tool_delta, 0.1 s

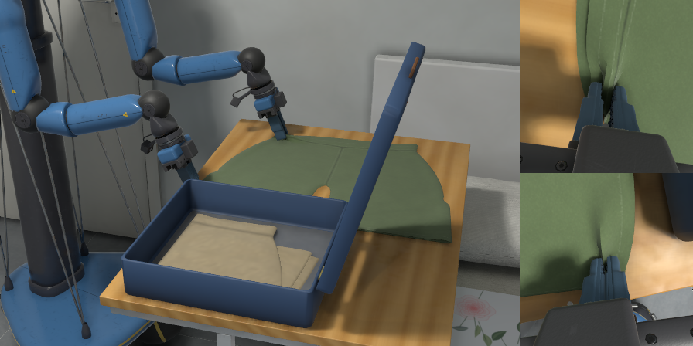R -163 867 1605, 40 90 -15, -35 -1 -94, 4. L 56 867 1922, 37 92 -10, -28 1 -96, 12. Base. Camera 886, 0 46 89, 100 1 0

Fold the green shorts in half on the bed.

R498497503500500500501 L498502504499499501494
